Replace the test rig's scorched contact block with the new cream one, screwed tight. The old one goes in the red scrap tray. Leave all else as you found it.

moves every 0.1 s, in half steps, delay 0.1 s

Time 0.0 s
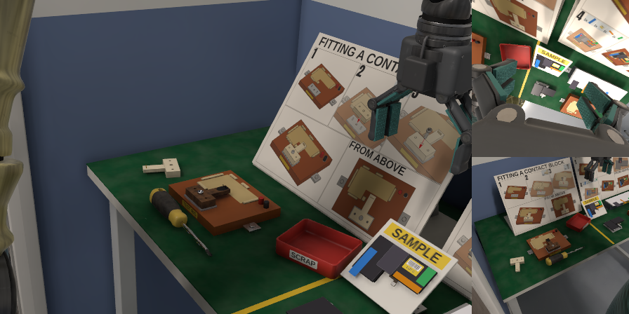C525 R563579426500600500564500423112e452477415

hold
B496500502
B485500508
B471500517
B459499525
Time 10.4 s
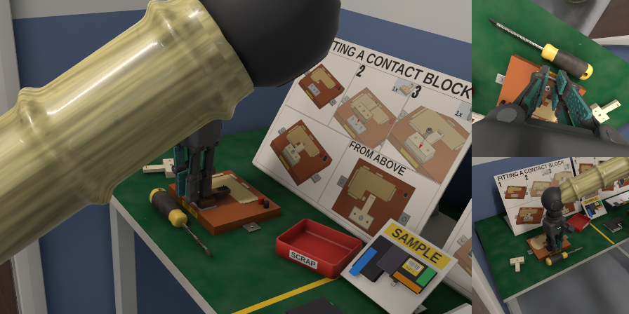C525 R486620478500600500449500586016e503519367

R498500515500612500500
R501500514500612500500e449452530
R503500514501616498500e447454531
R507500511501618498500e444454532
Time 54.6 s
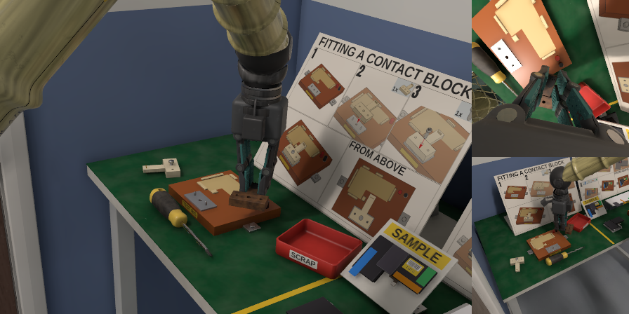C525 R516614468500600501600500493017e488501364

R568504433498396499500
R567506435500398500500
R561508441500406500500
R551514449498418499500e547554437
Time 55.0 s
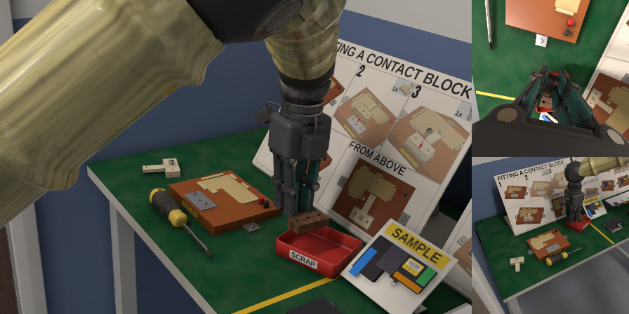C525 R529615456500600501583500556017e500511349

R532520470498450499500
R511522490
R499512502
hold
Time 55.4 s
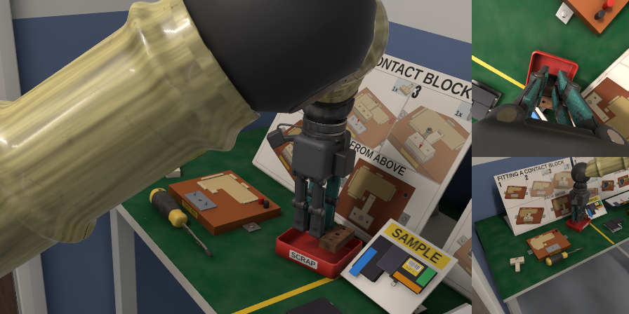C525 R535619450500600500562500578017e506519341

R498500499500500500500
hold
hold
R498506503
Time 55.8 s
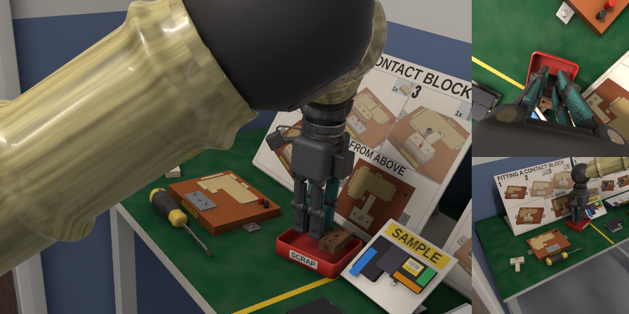C525 R535619450500600500562500578017e506519341

R498518503
R499532502
R498540499
R498530499
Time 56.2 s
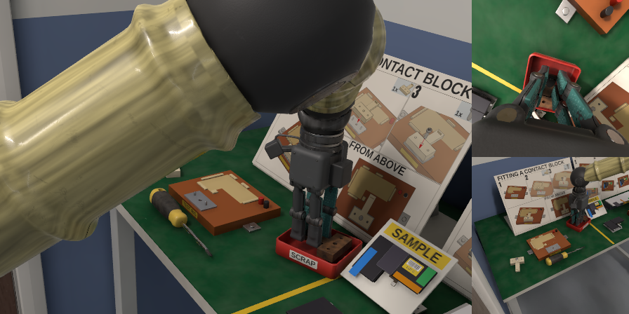C525 R534625450500600500562500578017e507520342

R499514502
R497504501
hold
hold
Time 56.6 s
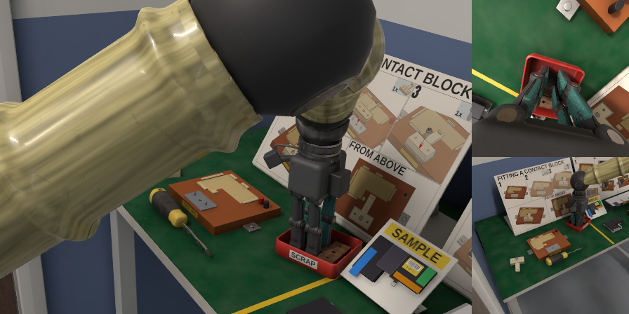C525 R534627451501600500562500578017e508521344

R497504501502500501512
hold
R500502500
hold
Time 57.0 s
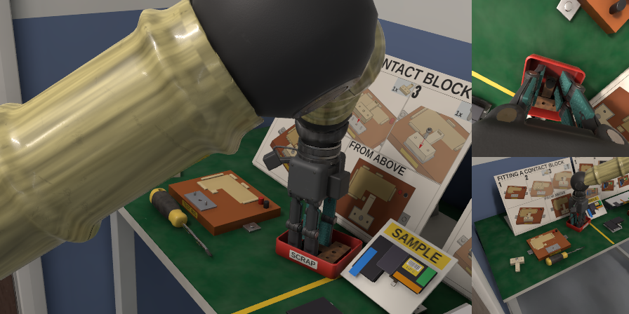C525 R534628451500600500562500578030e508521343

R499490502
R497476501
R492454505500498500500e492488493
R486430512500496500500e487480495
